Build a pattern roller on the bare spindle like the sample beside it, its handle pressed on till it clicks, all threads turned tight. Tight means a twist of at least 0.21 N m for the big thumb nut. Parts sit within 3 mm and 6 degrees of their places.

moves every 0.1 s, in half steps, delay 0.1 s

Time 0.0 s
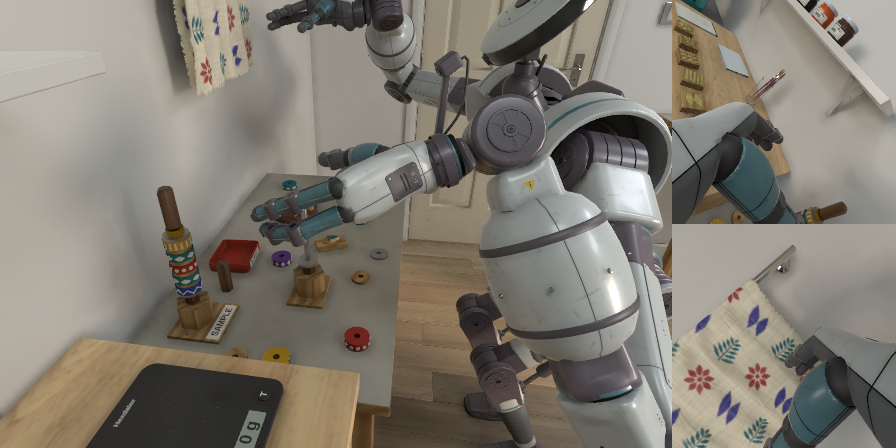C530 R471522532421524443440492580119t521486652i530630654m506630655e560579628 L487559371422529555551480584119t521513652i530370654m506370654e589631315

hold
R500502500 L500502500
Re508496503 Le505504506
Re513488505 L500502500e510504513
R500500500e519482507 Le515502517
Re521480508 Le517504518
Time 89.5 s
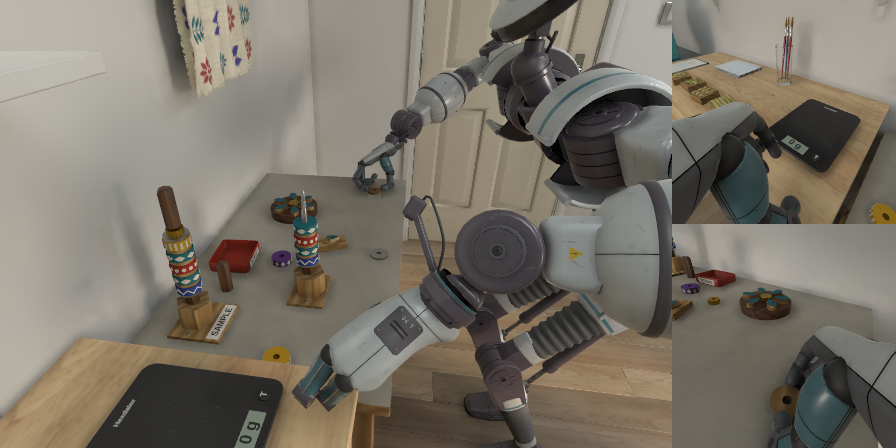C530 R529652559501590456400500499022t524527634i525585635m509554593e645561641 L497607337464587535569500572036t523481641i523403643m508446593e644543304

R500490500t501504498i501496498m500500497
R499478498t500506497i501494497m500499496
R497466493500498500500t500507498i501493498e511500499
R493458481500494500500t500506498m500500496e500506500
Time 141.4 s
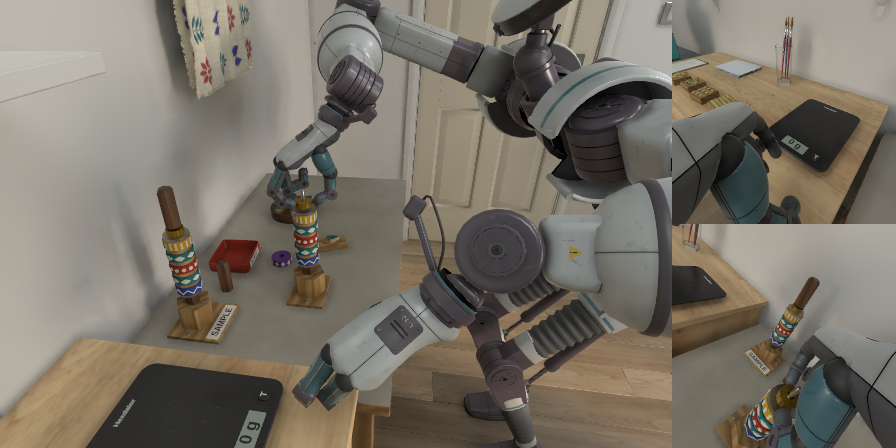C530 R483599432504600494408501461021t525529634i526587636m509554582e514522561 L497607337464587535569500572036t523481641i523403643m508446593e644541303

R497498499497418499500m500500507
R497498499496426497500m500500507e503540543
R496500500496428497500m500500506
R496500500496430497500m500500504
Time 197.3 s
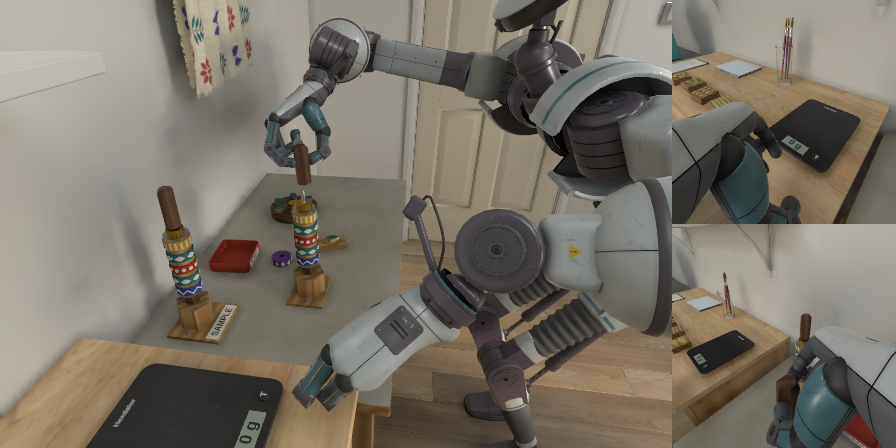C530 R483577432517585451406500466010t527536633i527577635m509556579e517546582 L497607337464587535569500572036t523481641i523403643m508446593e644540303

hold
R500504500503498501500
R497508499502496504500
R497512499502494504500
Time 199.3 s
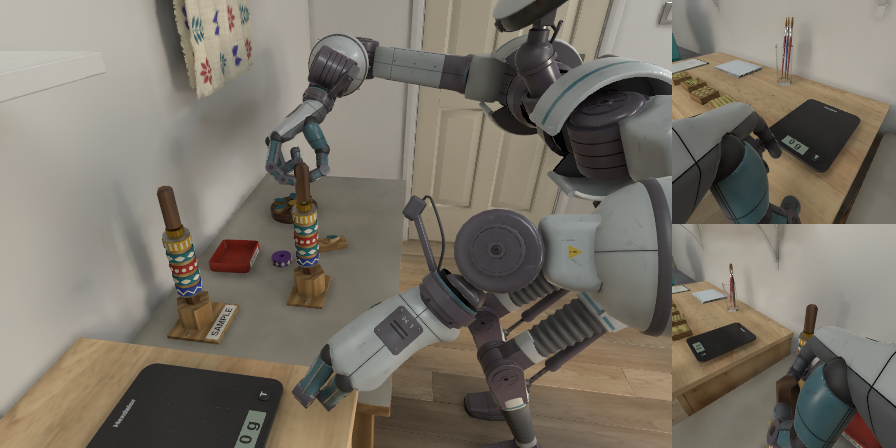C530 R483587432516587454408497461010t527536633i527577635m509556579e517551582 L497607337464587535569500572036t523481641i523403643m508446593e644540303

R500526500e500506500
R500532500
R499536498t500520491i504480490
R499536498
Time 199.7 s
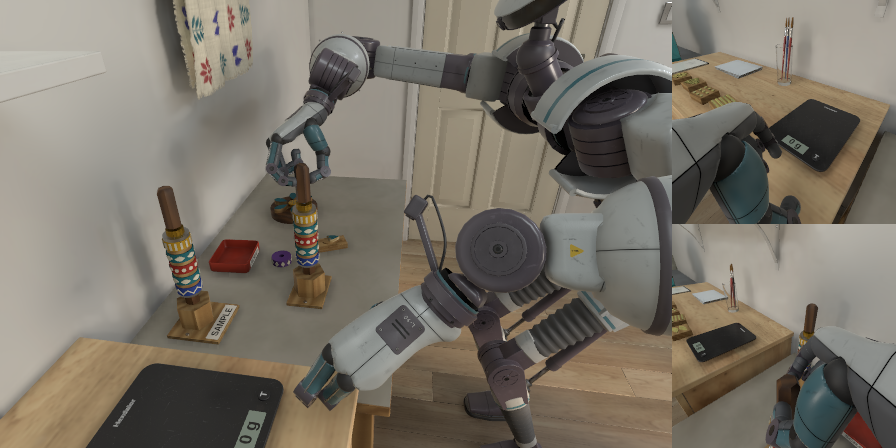C530 R483588432516587453408496461010t528536632i531577634m509556579e517551583 L497607337464587535569500572036t523481641i523403643m508446593e644540303

R499530498
R501514497i491483492
R502502495
R500494496
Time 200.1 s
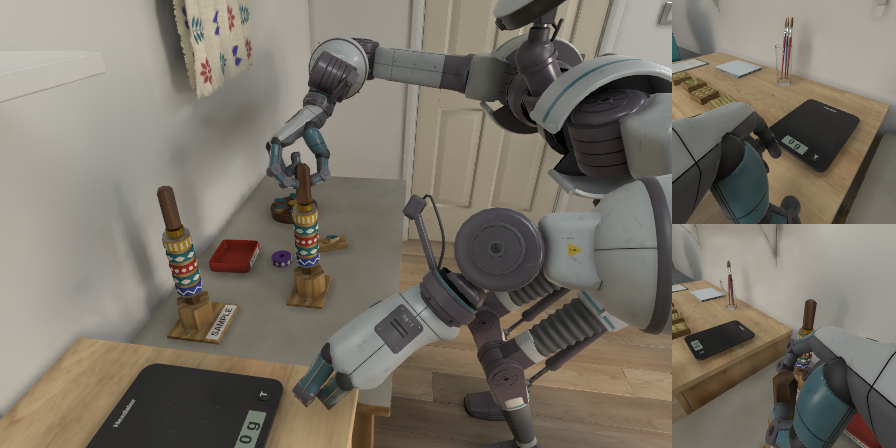C530 R483589432516587454408497462010t524537633i528577635m509556579e517551582 L497607337464587535569500572036t523481641i523403643m508446593e644540303

R499486498i502479489
R498478501
R500472500
hold
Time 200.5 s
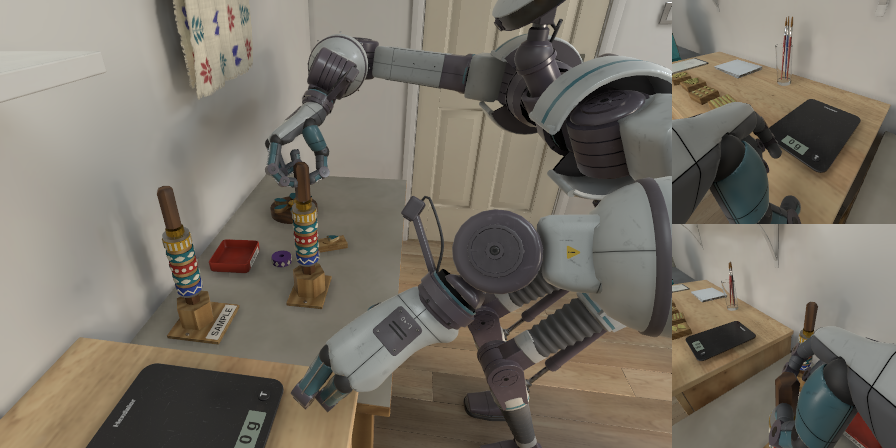C530 R482587432517587454408498462009t525536633i532576636m509556579e517550582 L496607337465587535569500572036t523481641i523403643m508446593e644540303

R502482499
hold
hold
R502494499
R502502499t501520490
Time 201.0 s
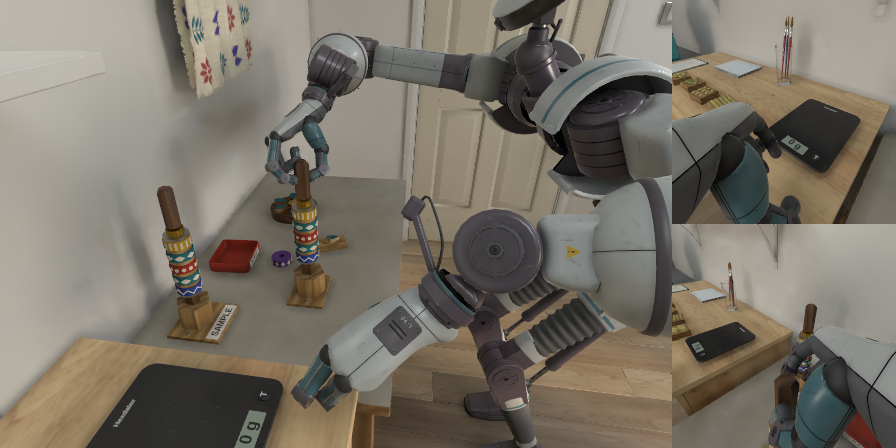C530 R482586432517587454408497462009t525536633i533576636m509556579e517550582 L497607337465587535569500572036t523481641i523403643m508446593e644540303

R500512500e501504502
R500518500e501504502
R498526501
R500526500
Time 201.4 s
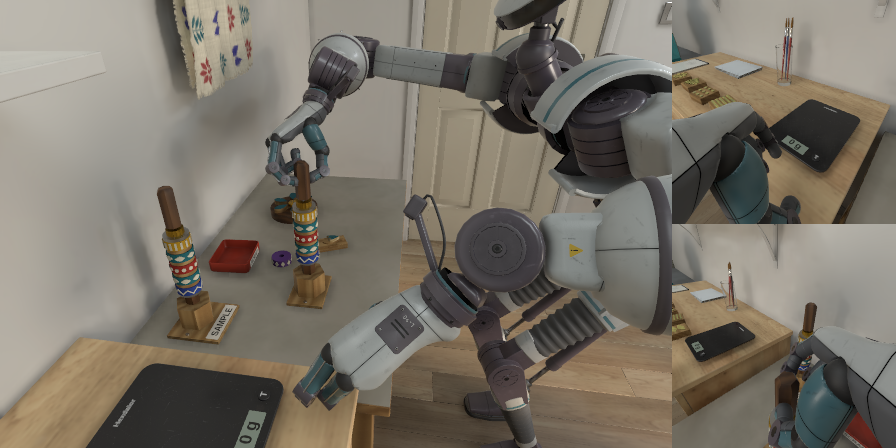C530 R482588432516587454408497462009t525536633i533576636m509556579e517551582 L497607337464587535569500572036t523481641i523403643m508446593e644539303

R500520500
hold
hold
Rt500519492
hold
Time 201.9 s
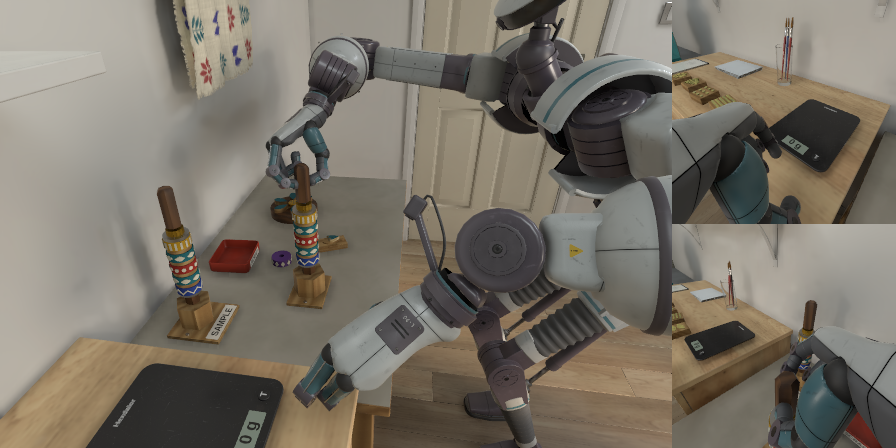C530 R482589432516587454408497462009t525536633i533576635m509556579e517551582 L497607337464587535569500572036t523481641i523403643m508446593e644539303

Rt500510496i498489494
R499514498t500500499i500499500
Rt500499500i501500500
R498512501i501500500
Rt500499501i500501500
R500504500t499498500i499501500m500500501
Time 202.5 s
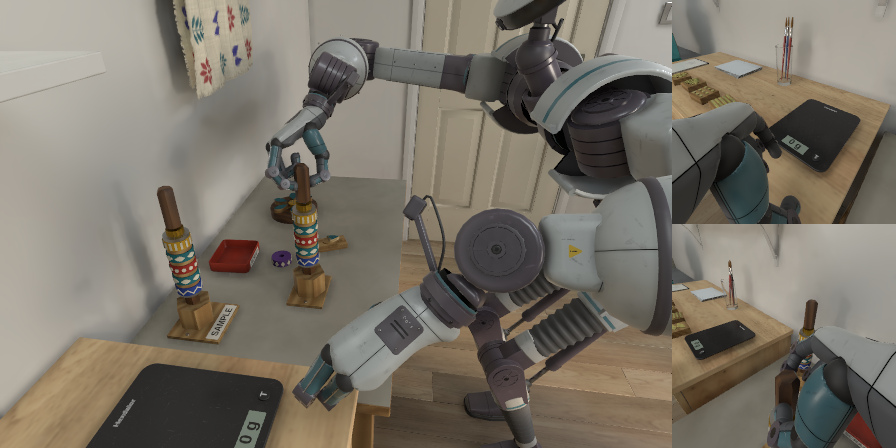C530 R482589432516587454408497461011t525535633i534578636m509556579e517552583 L497607337464587535569500572036t523481641i523403643m508446593e644540303

R500496504t499494501i498506500m500499503
R496482511t499490501i497511500m500498508
R495464527499502498500t499489501i495513499m500498509
R496446548499506498500t498491506i494511502m500499509e526468536
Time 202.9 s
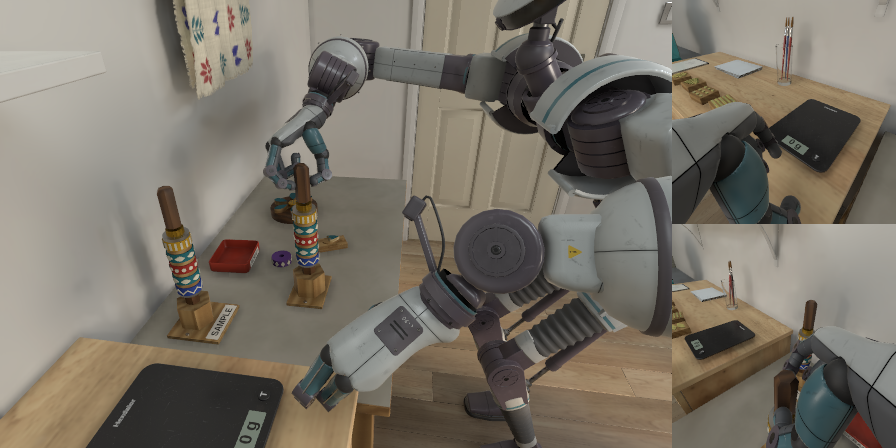C530 R482588433516587454408497461023t524527634i531586636m509554584e518551584 L497607337464587535569500572036t523481641i523403643m508446593e644539303

R502444574499510498500t498491512i495510509m500500506e542468560
R508454596501516497500t498491515i494509513e555472574
R515474610501520497500t496496509e566488584
R516476614501520497500t498500502m500500501e574490587
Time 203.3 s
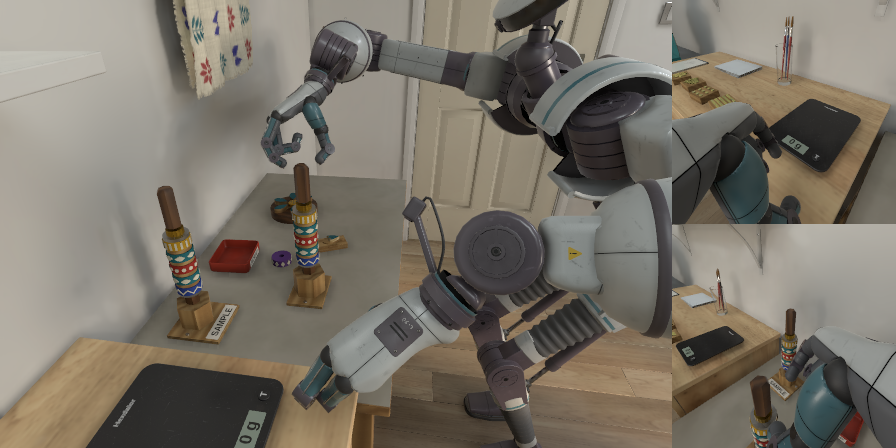C530 R482578449513587452405498470042t522515647i523600647m509554592e528545598 L497607337464587535570500572036t523481641i523403643m508446593e644540303

R517488611501520497500e577498583 Le500500500
R516490605501520497500t501500499e575498575
R514496586501516497500
R511484561501510497500t501499500
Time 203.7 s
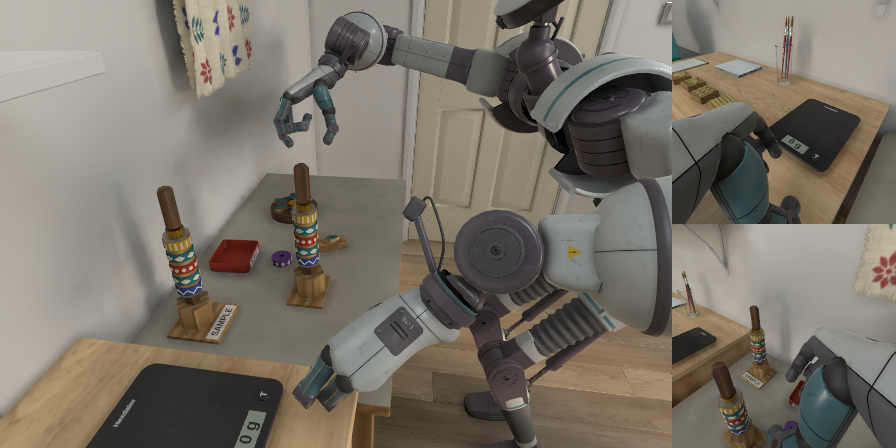C530 R485575471508587451401499484041t521516648i522601649m509554593e543546614 L497607337464587535570500572036t523481641i523403643m508446593e644540303

R507496534501506497500
hold
R498500501
hold
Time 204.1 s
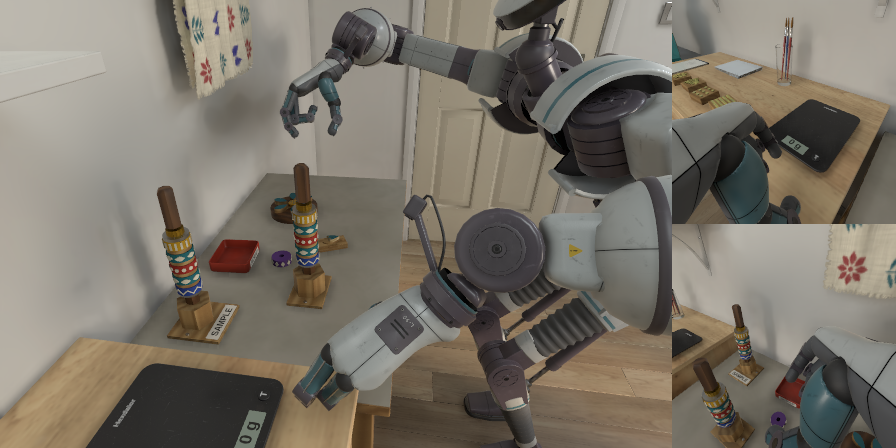C530 R486574477506586450401500487041t522515648i522601649m509554593e547546616 L497607337464587535569500572036t523481641i523403643m508446593e644539303

R500500500
hold
hold
hold
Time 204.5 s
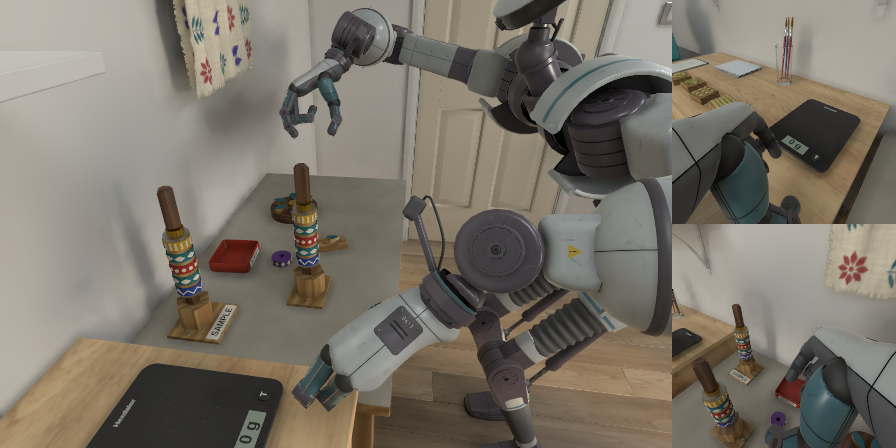C530 R486574477506587450401500487041t522515648i522601649m509554593e547546616 L497607337464587535569500572036t523481641i523403643m508446593e644539303

hold
hold
hold
hold
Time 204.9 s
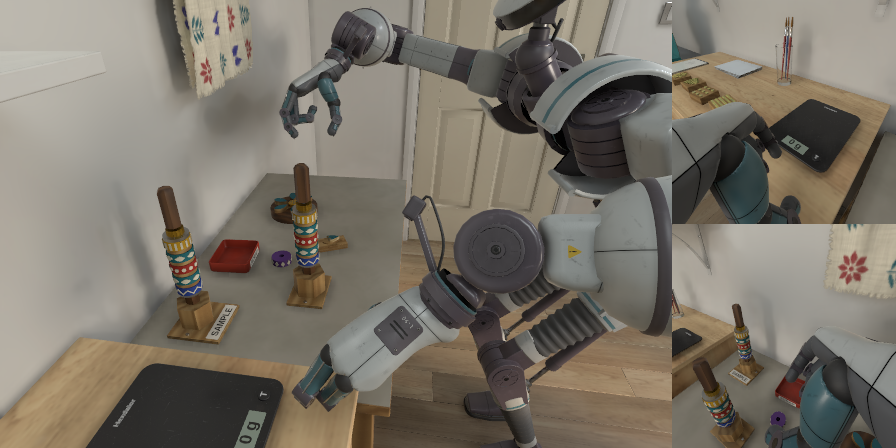C530 R486574477506587451401500487041t522515648i522601649m509554593e547546616 L497607337464587535569500572036t523481641i523403643m508446593e644539303

done
